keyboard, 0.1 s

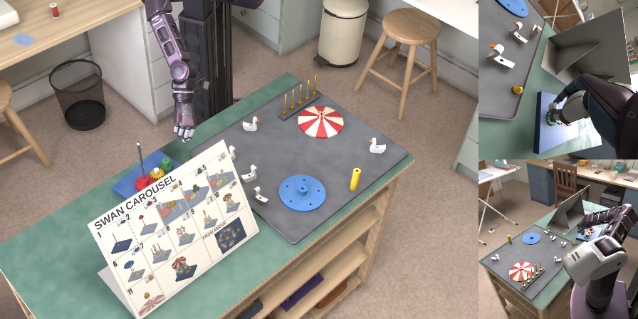R -163 1288 1269, -24 97 -8, 30 0 -95, 4, tips 13 28 105, 13 51 106, 5 37 57, -8 35 51, -18 34 46. Base. Camera 2197, 0 74 68, 100 0 0

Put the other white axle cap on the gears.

> a15 f5 s12 e3 x4 index 0 -1 0
